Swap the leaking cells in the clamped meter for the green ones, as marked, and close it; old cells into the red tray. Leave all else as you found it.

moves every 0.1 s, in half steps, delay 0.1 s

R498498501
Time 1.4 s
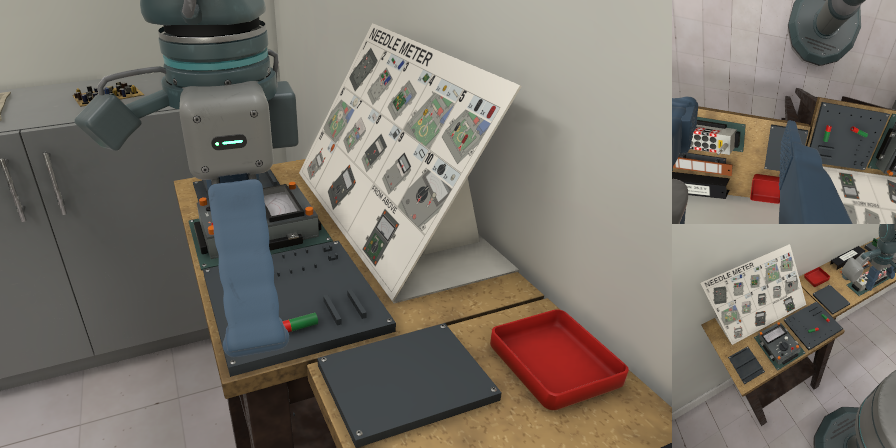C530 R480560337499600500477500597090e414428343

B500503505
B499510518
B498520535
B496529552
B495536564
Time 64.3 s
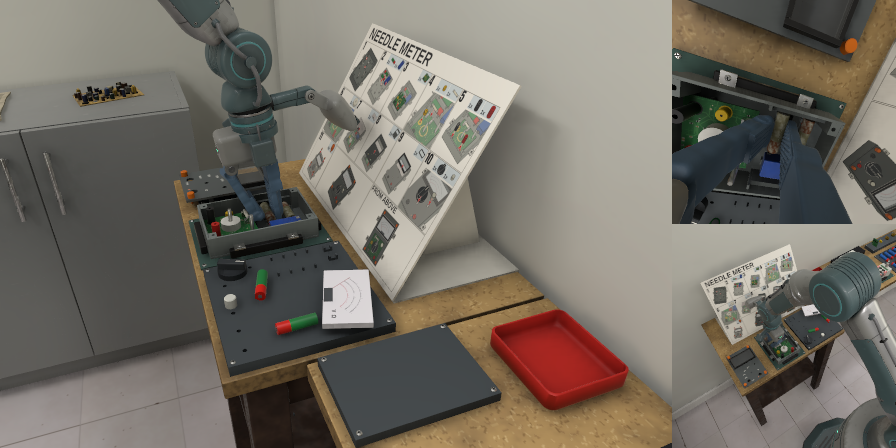C530 R470607445509600503593491536014e409470413

R498500501500500500486
hold
hold
hold
R500500500
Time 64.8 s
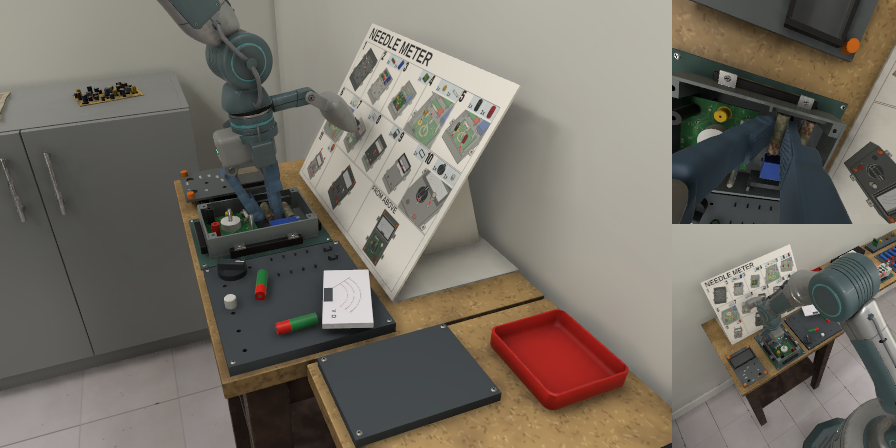C530 R469607445509600503593491536012e409471413

hold
R500498500
R500494500
R500490500
R500482500
R498474499
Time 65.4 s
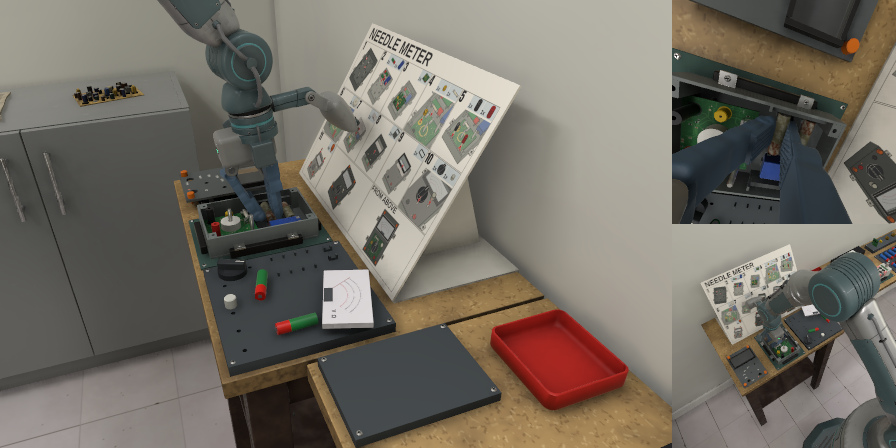C530 R470606445509600503593491536012e409470413

R496468499
R495468497
R496468499
R496466499
R496476499
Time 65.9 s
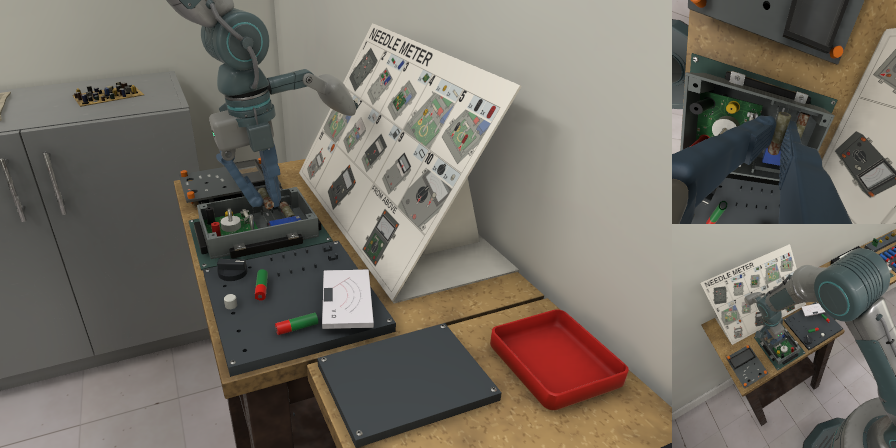C530 R469599445509600503593490536012e405466411

R498490499
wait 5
R498496499
hold
hold
R499498498
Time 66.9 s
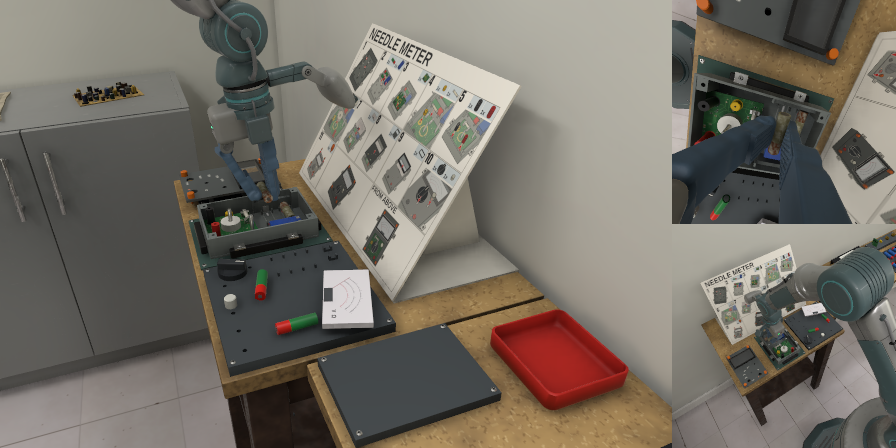C530 R469598444509600503593491536012e405465411

hold
hold
R504492478500506494500
R512486455501514489500
R529484432501518487500
R544486421499518490500
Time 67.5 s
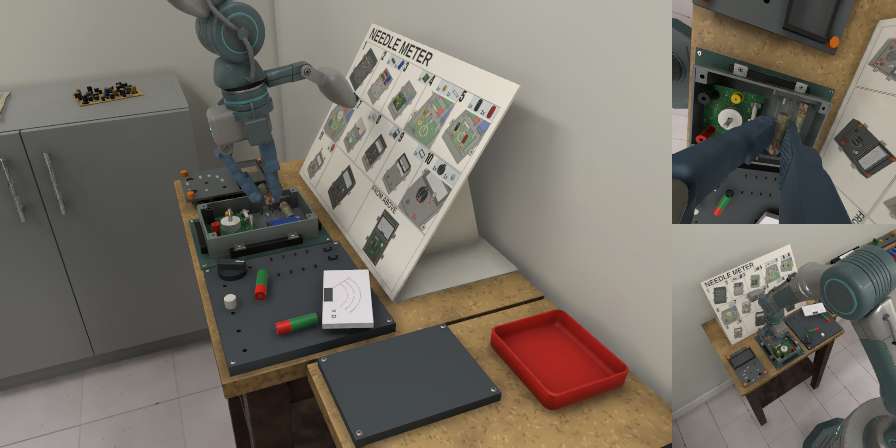C530 R471596439514599503594486530012e404463407

R557490415497518490500
R565490413497518488500
R569490414499518488500
R571490413499518488500
R572492417498518486500
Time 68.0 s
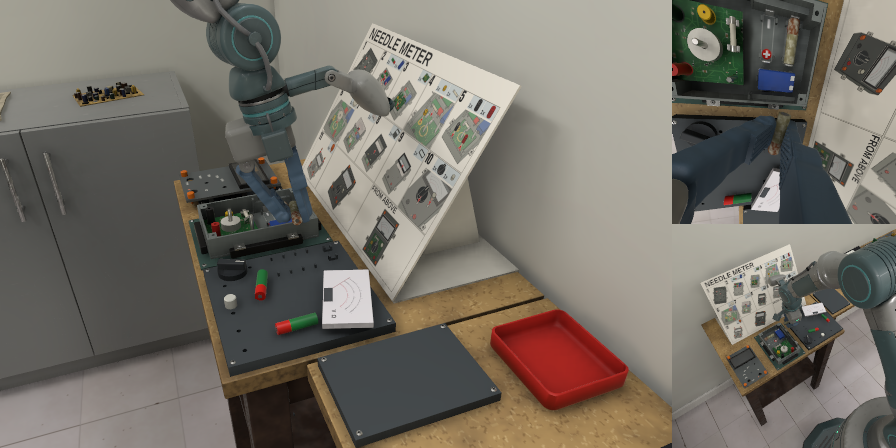C530 R487594418522597500596478515012e409464397

R573496419498516486500
R575496421498516486500
R577496420499518488500
R578496422499518488500
R578496424499518488500
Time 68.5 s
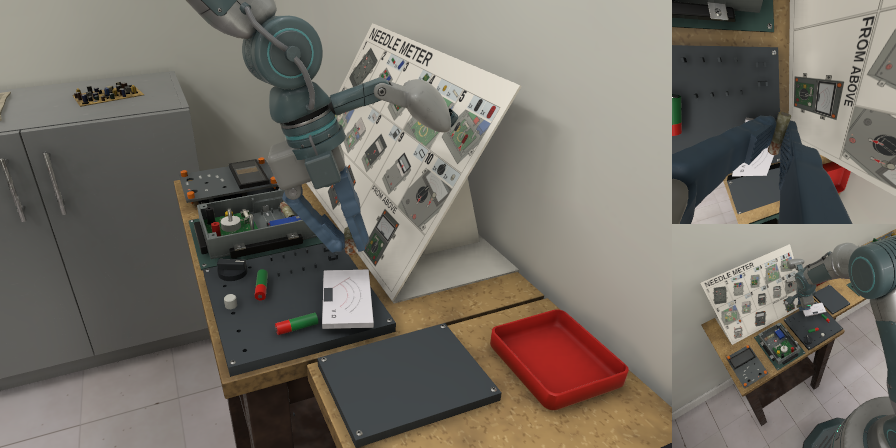C530 R509594396532594494595467499012e417470388

R579498426498518486500
R579498426498518486500
R579498428498518486500
R581498427499518488500
R582502431499518488500
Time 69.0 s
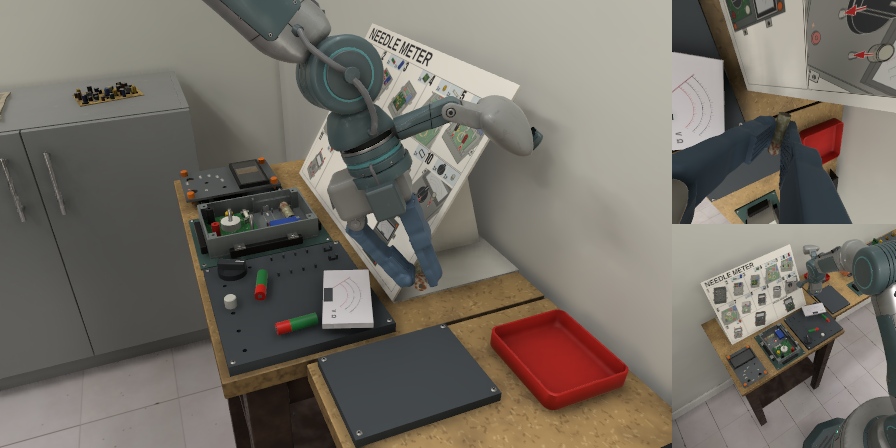C530 R527594379540591489590459486012e426480381

R585502432498518486500
R585504434498516486500
R587506438498516486500
R583508448498518486500
R574508459498518486500
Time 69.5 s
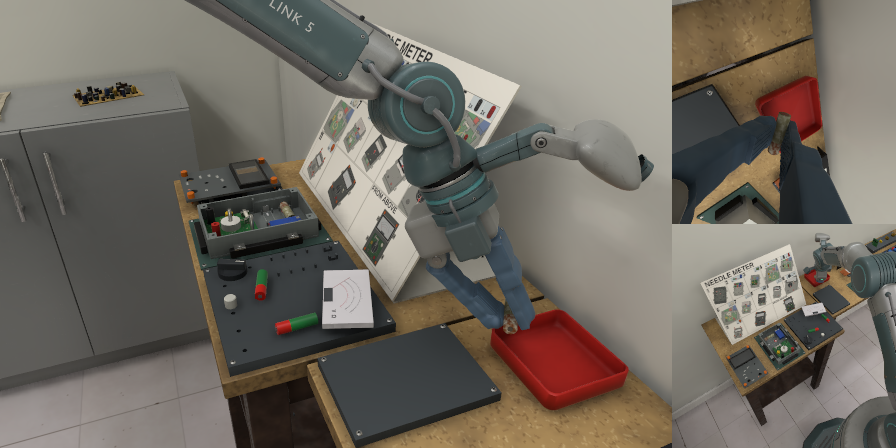C530 R550596362546587482583451473012e436499375

R559508473497514488500
R544508486498510492500
R526504495498506494500
hold
hold
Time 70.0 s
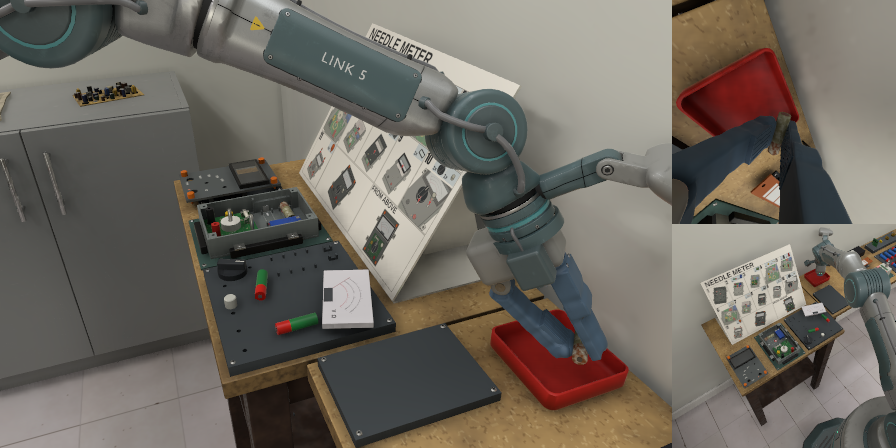C530 R562599357550583476576445466012e440512374

hold
hold
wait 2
R497496503
hold
hold
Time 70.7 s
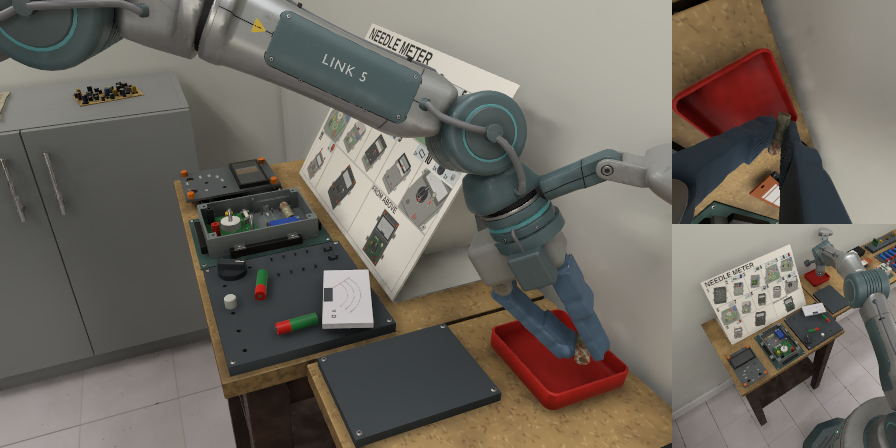C530 R562599357550583476576445466012e440512375

hold
R496512499
R496528499502498499500
R496534499
R496526501
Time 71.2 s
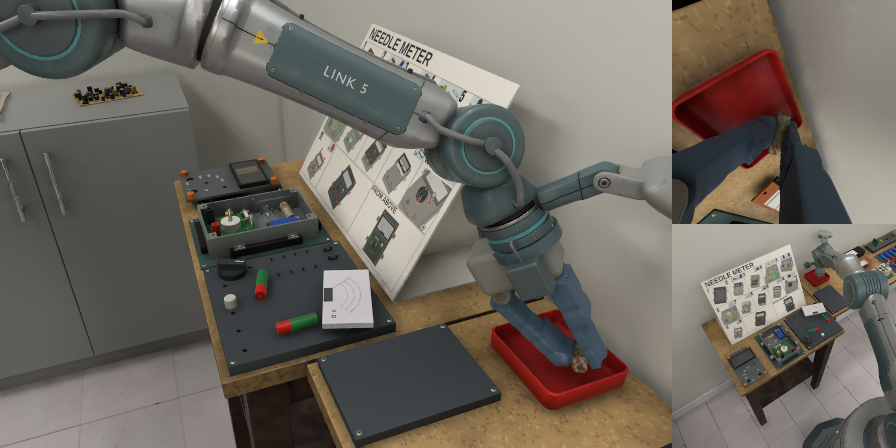C530 R562604357550583477576445466012e441514374

R494514502
R496506501
hold
hold
hold
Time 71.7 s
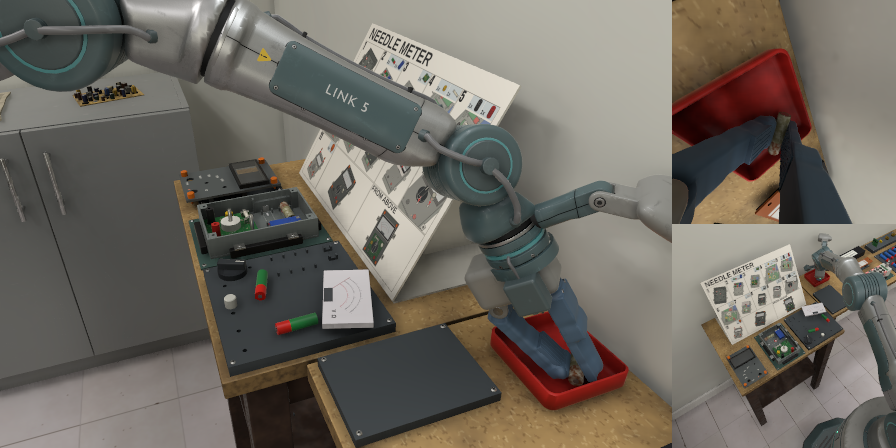C530 R562606357550583477576445466012e441516374

R496496501500500500510
R496496501500500500504
R496492501
R494490500
R496484499
R496470499
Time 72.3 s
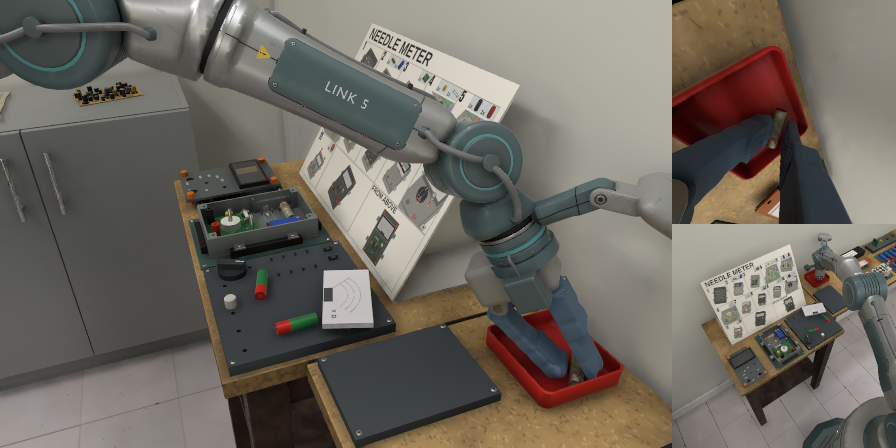C530 R562604357550583477576445466016e441515374

R496462501
R498462501
R487464506499496502500
R468470513499490504500
R445476528500486508497
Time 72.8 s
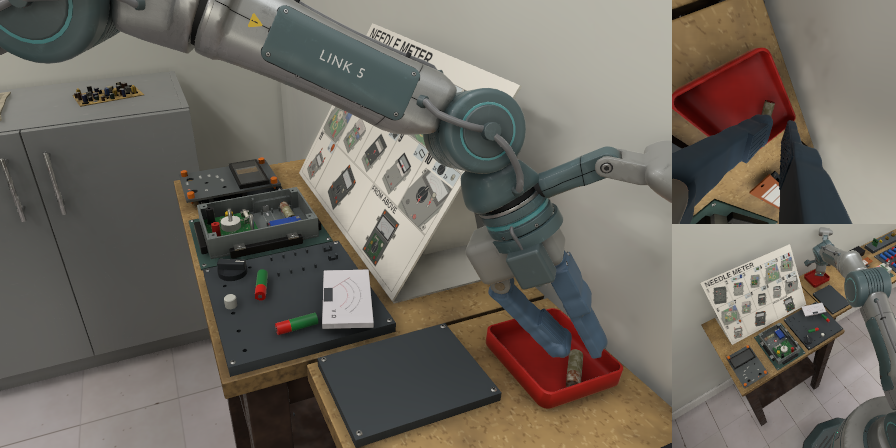C530 R560597358550584478578446469016e439507374

R430478540501484510497
R420478554501482510497
R414480564501482510500
R411484569501482510500
R414488572501482510500
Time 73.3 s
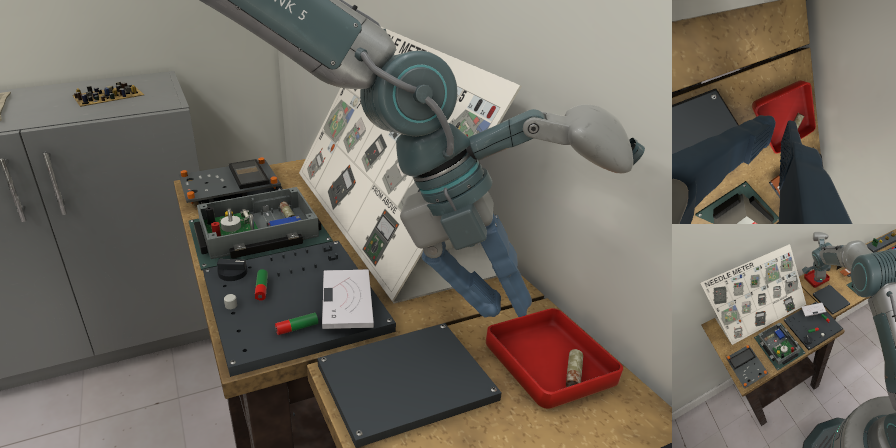C530 R540593371546588486586452481013e429486379

R415490574501482510500
R417492575501482510500
R418492577501482512500
R418494579501482512500
R419496581501482512500
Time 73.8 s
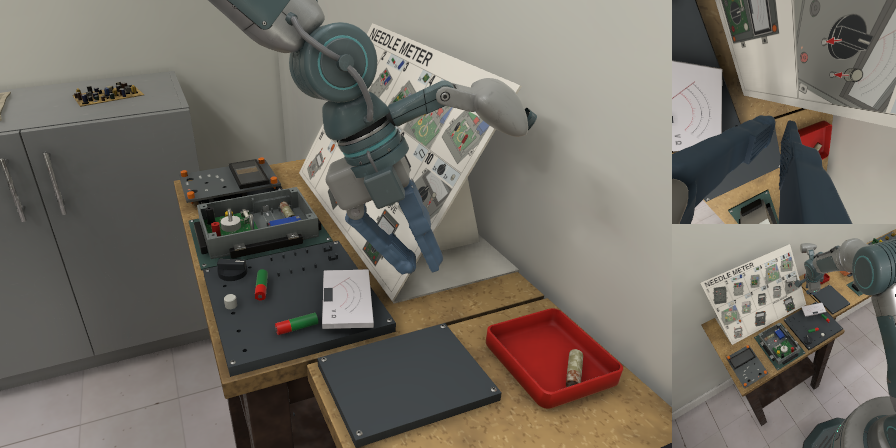C530 R520591389540591493591459495013e420472386

R421498582501482510500
R423498582501484510500
R423500582501482510500
R424502584501482510500
R426502585501482510500
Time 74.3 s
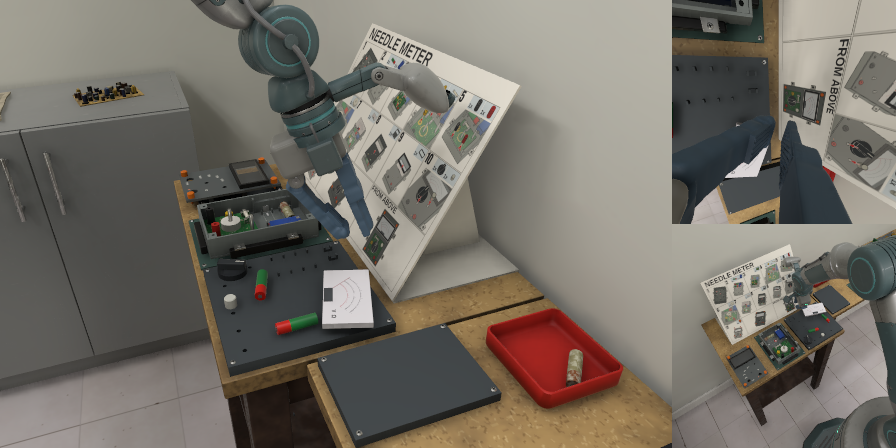C530 R500591409533594498594467510013e411465394

R429504587501482510500
R429506587501482512500
R431508588501482512500
R434510589503482510500
R441514587503482510500
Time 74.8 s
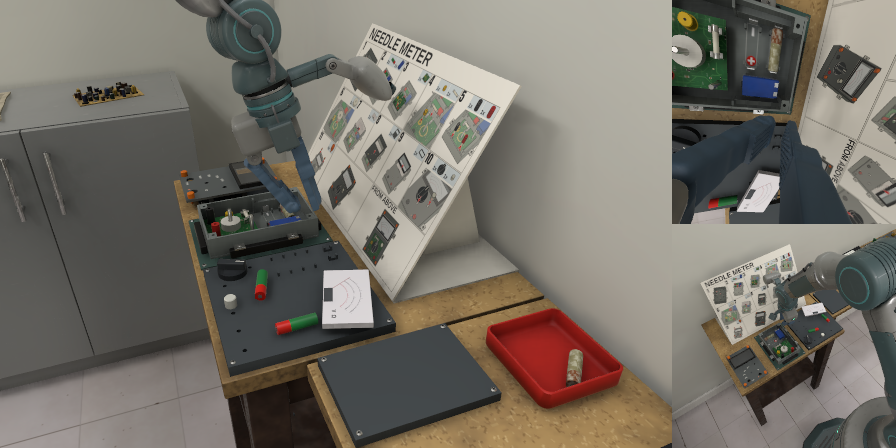C530 R483594431525597503594475524013e406463404

R452518580501482510500
R469520569501484510500
R486522554502488508500
R495518535501492504500
hold
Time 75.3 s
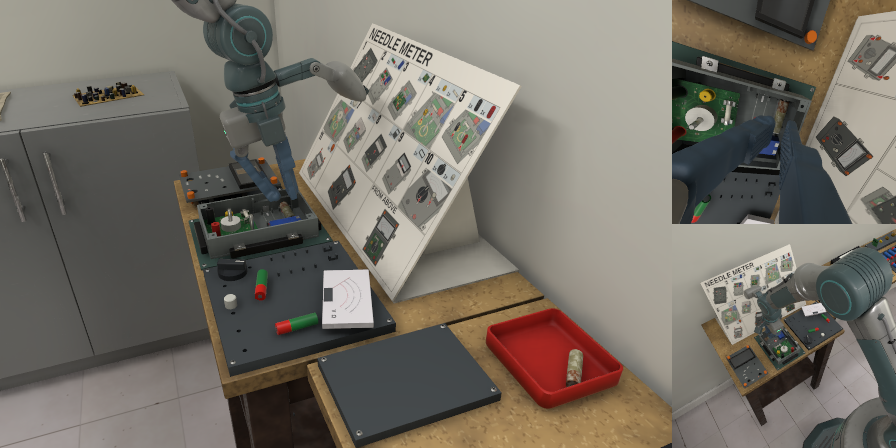C530 R476599447518598506592481535013e407467412

hold
hold
hold
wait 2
R499498498
hold
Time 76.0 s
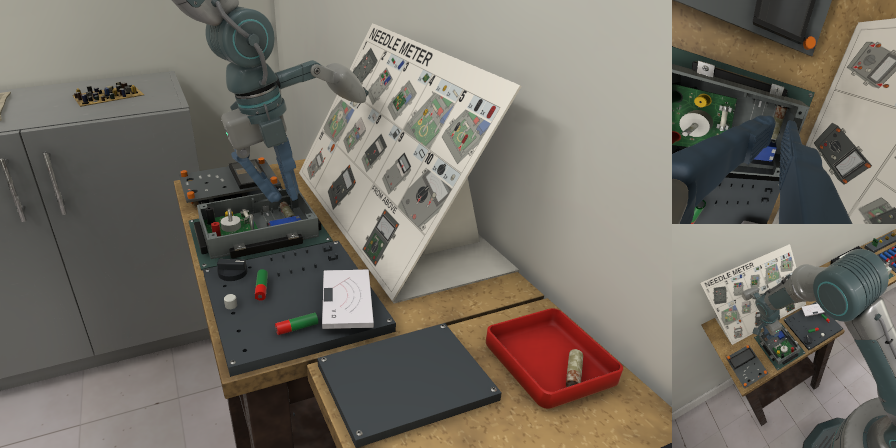C530 R476599447518598506591481536013e407467412

R499498498
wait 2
R500516500
R501534502501500502500
R501538502
R501526502
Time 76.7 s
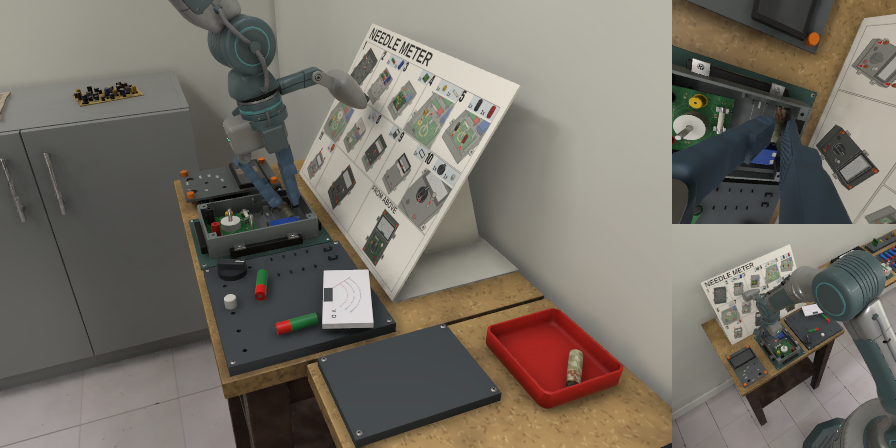C530 R477605447517598506592482536013e410471413

R498514499
R495510497
R491504496
R484502494
R484498494500500500500
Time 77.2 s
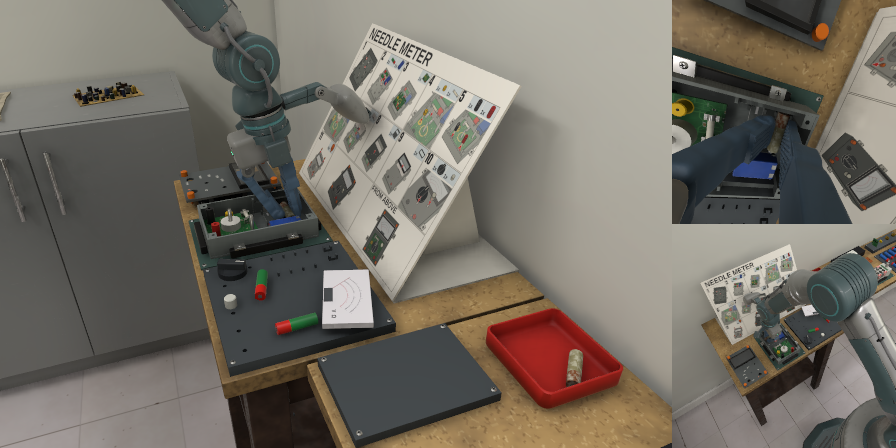C530 R477607447517598506592482535013e410472413

R484496494
R484494494
R486492496
R486494496
R489494497
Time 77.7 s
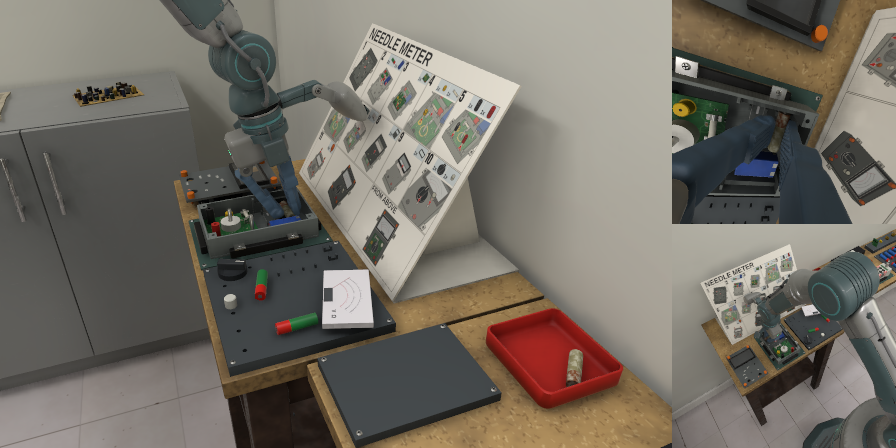C530 R477606447518598507592480535013e409470413

R493498498500500500500
R500502500501500498500
R501508502
R500510500499498498500
R498506501
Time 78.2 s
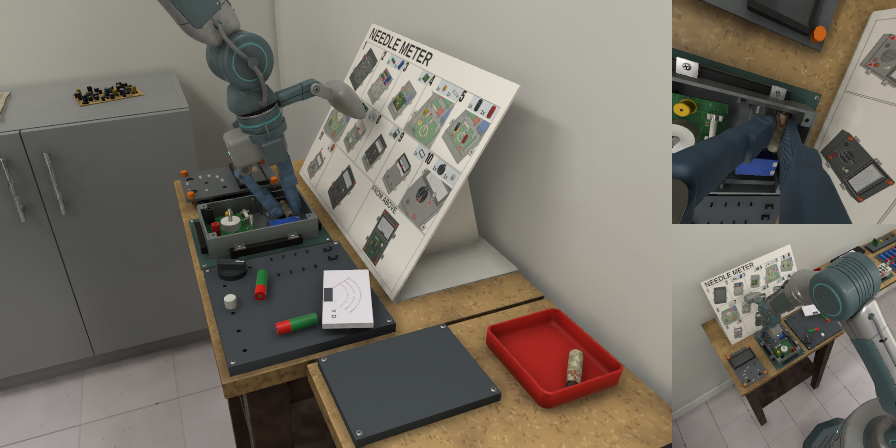C530 R477607447520598508591479535013e410471413

R498502499
hold
R498502499500500500493
R498502499500500500493
R498502499500500500493
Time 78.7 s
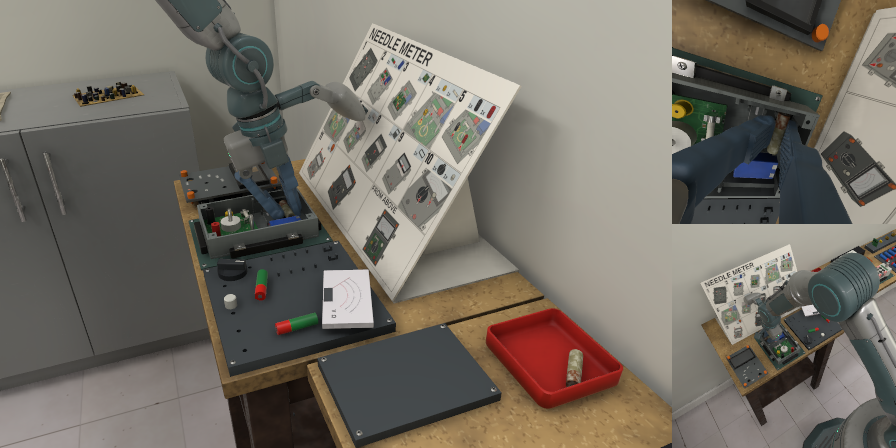C530 R477607447520598508591478535011e410471413

R498500499500500500494
R498500499500500500494
R498496499500500500494
R498490499
R498484499
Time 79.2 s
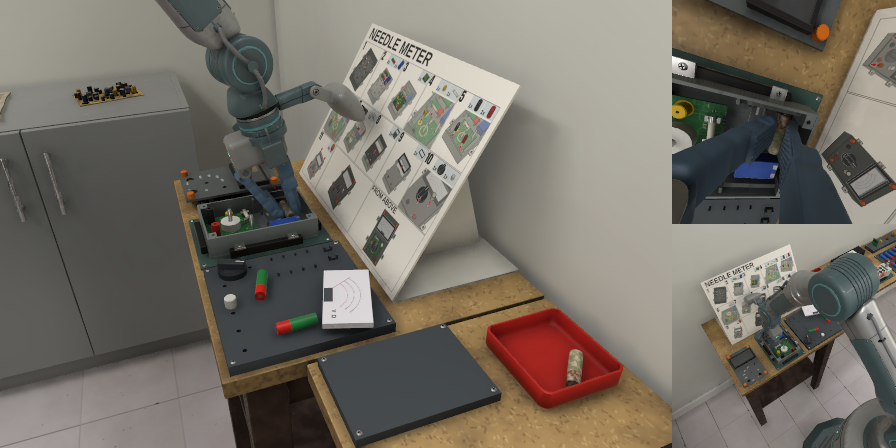C530 R477607447520598507591479535010e410471413

R498478499
R496468499
R496464499
R496464499
R496468499
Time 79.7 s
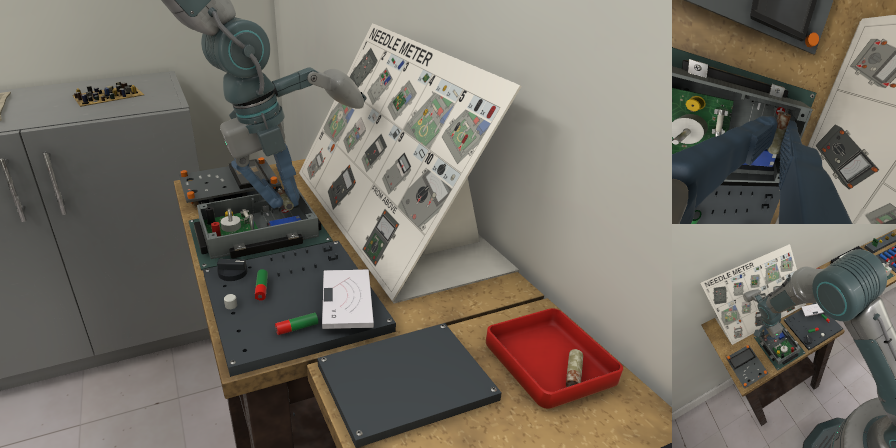C530 R476600447520598508591478535010e407467412

R498478499
R498490499
hold
hold
R492494477499508498500
R489490453499514496500
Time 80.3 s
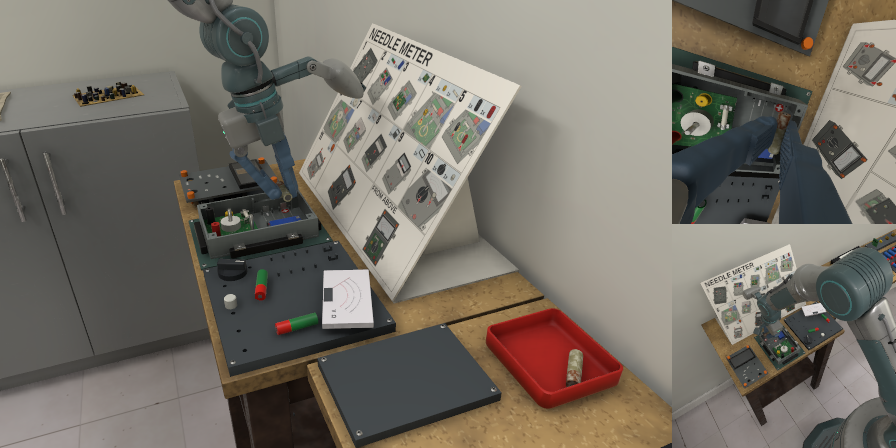C530 R476598447520598507591478535010e405465411

R499488423500518494500
R516490408500520494500
R534494399498520494500
R547494400498520494500
R555494401498520494500
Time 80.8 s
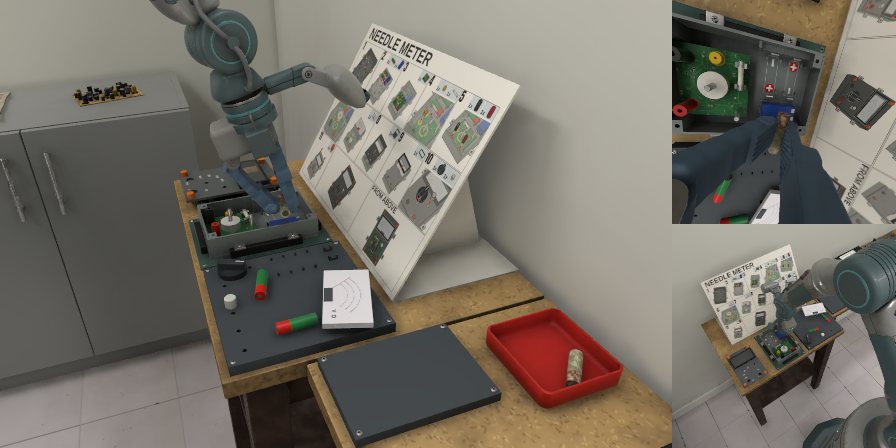C530 R480596426526597504595474520010e406462400

R562494402498520494500
R567496406498520494500
R570496410498520494500
R573496413498520494500
R574498415498520494500
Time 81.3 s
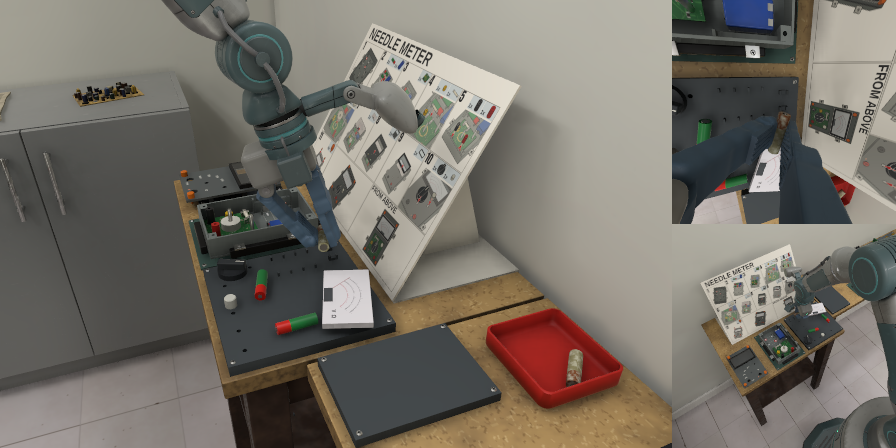C530 R497596403530595499595470503010e414466390

R576498416498520492500
R579498420498520492500
R582498423498520492500
R583500427498518494500
R586502430498518492500
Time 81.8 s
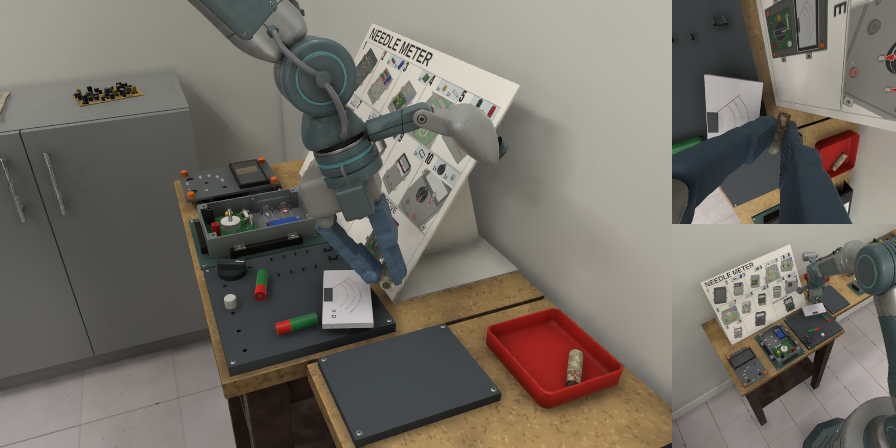C530 R518596383533594493593466487010e423477382

R589504433498520492500
R593504439500520492500
R594504444500520492500
R590506458498518492500
R583508470498518492500
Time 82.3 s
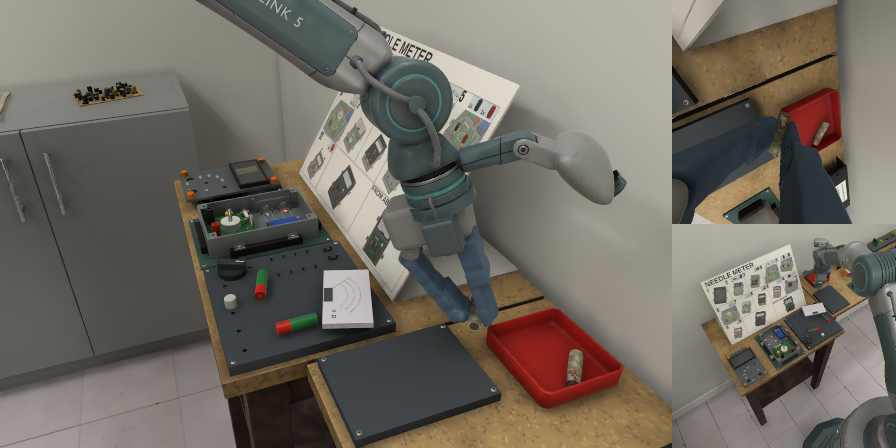C530 R544599366536592486587462470010e435496376

R568506485498516494500
R550504494498512494500
R527500501
hold
hold
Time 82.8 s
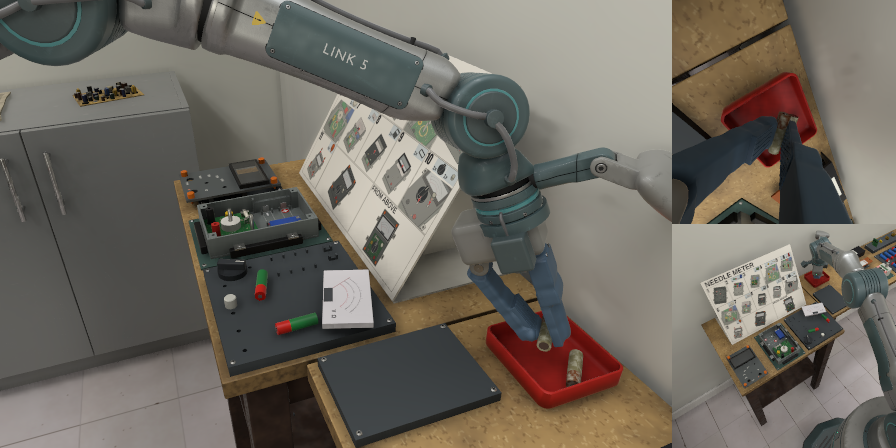C530 R555600364537591482583459463010e440512376

hold
hold
hold
R495496504
hold
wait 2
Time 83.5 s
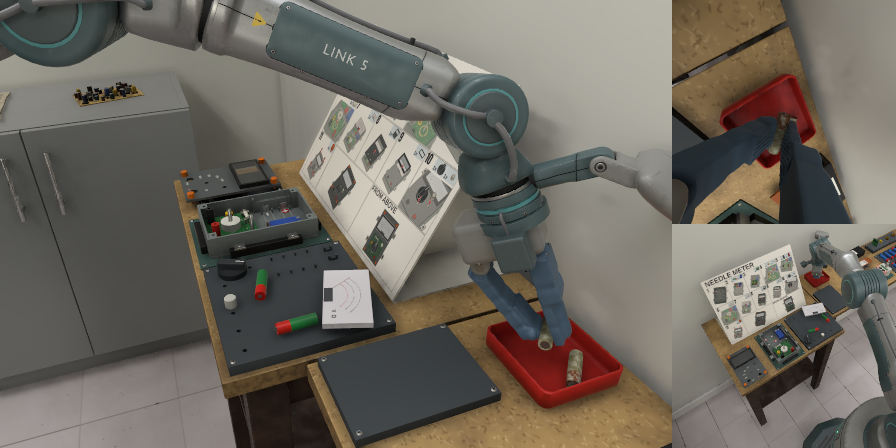C530 R555600364537591482583458463010e440511376

R496514499502500499504
R496530499
R496536499502500499500
R498524501
R496514501
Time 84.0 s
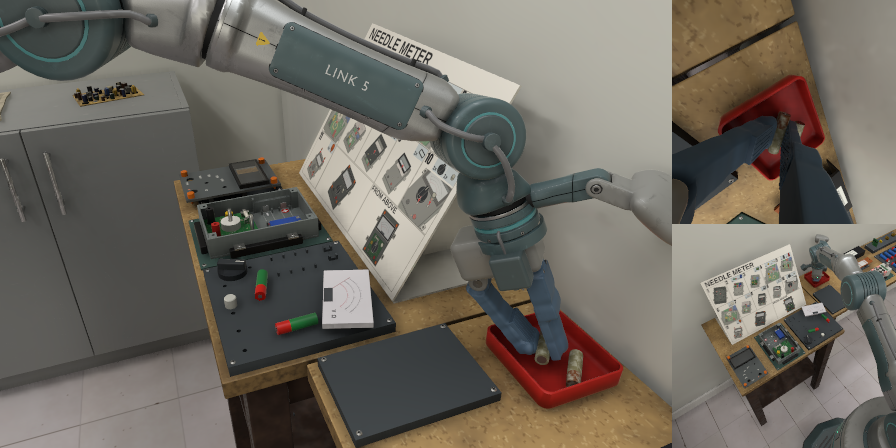C530 R555607364537591483583459463011e441515376

R496506501
hold
hold
hold
R496496501500500500510
R496496501500500500504
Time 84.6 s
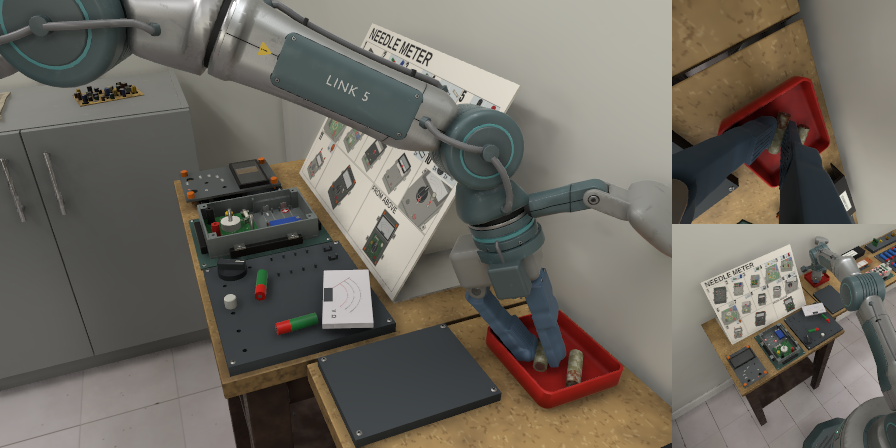C530 R555608364537591483583459463011e441516376

hold
hold
hold
hold
R496494499
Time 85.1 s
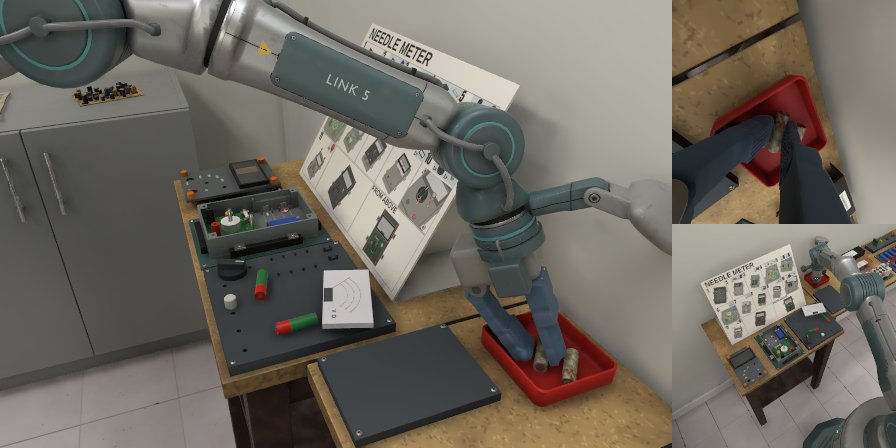C530 R555608364537591483583459463014e441516376

R496488499
R496478499
R496468501
R496464501
R496462501
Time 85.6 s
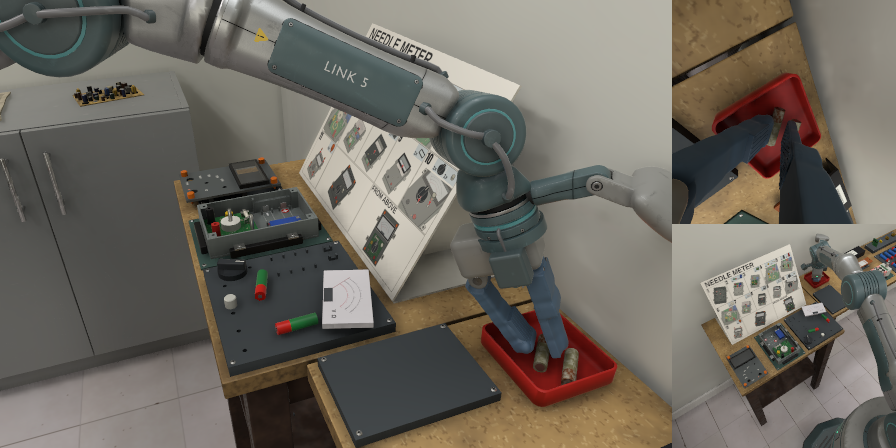C530 R555602364537591483583459463015e440512376

R488466503501496502500
R472468510501492504500
R449476518502488506504
R429476528502486506500
R414480535500484508500
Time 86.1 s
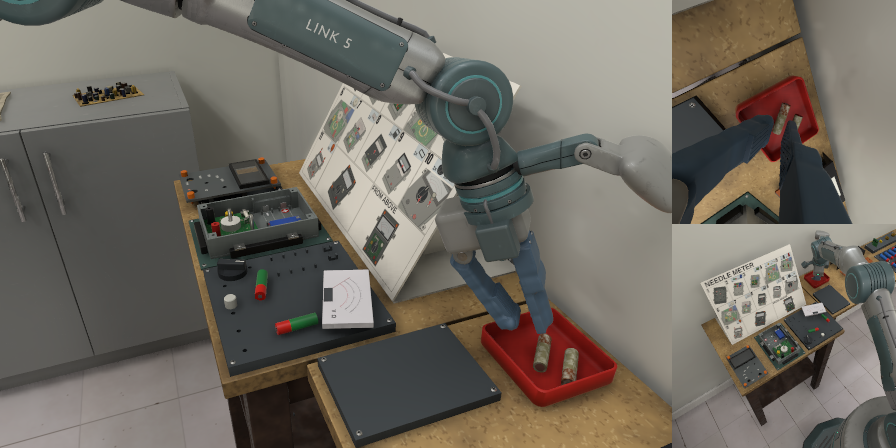C530 R544596368535593487588462470019e436498376

R406482537500484508500
R405488537502486508500
R403490538502486508500
R401492540503486510500
R401494540501486510500
